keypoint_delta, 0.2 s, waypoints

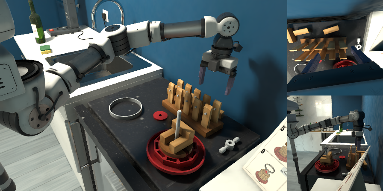R 260 399 688, -1 100 0, 70 0 -71, 98. Base. Camera 568, 0 54 84, 100 0 0

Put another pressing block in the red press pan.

R536571545500500499505499505 B500500500
